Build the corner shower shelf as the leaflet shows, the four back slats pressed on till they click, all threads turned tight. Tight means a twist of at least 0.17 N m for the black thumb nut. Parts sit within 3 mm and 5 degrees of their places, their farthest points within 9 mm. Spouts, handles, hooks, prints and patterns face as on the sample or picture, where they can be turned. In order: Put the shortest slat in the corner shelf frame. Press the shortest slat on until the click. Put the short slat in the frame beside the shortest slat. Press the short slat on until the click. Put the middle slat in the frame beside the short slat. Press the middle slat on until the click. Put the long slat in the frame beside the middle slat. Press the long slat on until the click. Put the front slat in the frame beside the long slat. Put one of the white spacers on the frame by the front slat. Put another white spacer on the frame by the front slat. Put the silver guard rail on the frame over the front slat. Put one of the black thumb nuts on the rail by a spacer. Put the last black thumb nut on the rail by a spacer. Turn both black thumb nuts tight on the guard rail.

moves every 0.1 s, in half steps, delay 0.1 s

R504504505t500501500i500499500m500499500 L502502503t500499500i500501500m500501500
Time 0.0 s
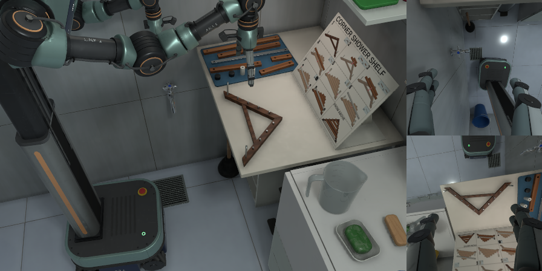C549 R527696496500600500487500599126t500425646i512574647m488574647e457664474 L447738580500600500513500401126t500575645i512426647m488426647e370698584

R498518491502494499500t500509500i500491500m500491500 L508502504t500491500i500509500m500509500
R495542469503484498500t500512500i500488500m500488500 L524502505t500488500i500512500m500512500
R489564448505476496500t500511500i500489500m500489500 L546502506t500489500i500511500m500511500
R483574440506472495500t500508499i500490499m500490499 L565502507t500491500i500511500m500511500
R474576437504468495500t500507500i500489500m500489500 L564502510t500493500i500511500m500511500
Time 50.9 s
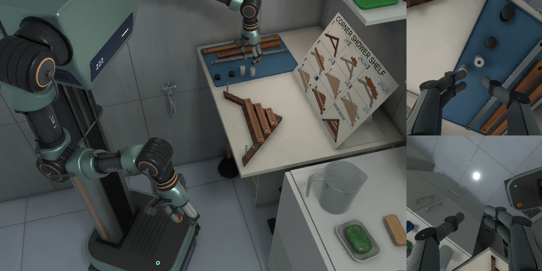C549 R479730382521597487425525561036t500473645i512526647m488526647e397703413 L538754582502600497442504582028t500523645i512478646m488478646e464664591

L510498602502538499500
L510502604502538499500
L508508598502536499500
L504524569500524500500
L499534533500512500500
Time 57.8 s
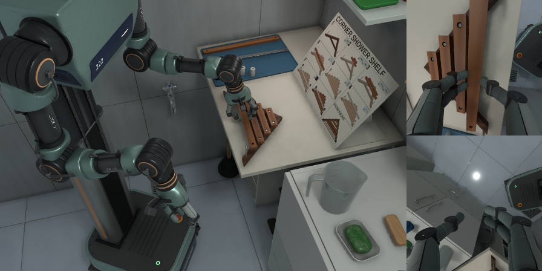C549 R479730382521597487425525561036t500473645i512526647m488526647e397703413 L527758501523597503404523485020t500518645i512481646m488481646e439703525

L498500504t500493498m500507498
hold
hold
hold
L497502500503498498500
L497506500
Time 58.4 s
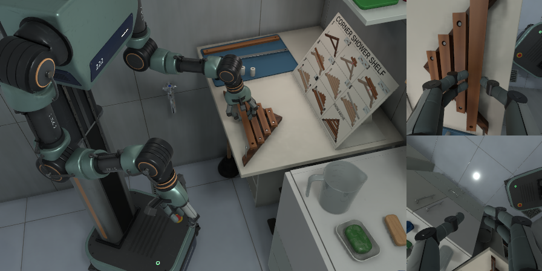C549 R479730382521597487425525561036t500473645i512526647m488526647e397703413 L527758501523597503404523485020t500519645i512482646m488482646e439703525

L497508500503498498500
L497508500
L497508500
L498506501
hold
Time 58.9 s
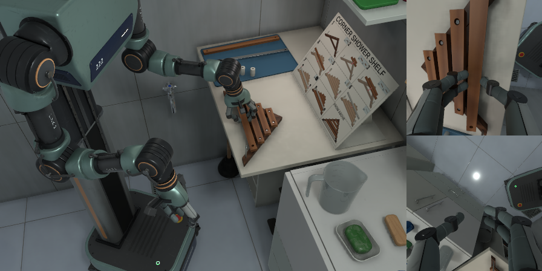C549 R479730382521597487425525561036t500473645i512526647m488526647e397703413 L527761501524597506404524484020t500519645i512482646m488482646e438703524

L498502501
hold
hold
L498492501
L498484501
L498480501
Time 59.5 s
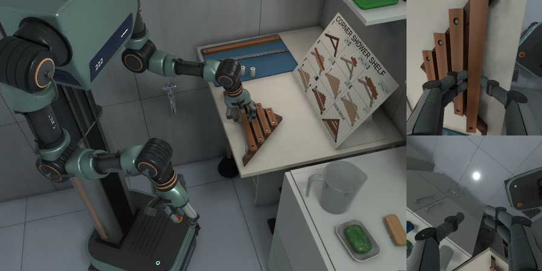C549 R479730382521597487425525561036t500473645i512526647m488526647e397703413 L527760501524597506404525484020t500519645i512482646m488482646e438703524

L498482501
L498488501
L498492501
hold
hold
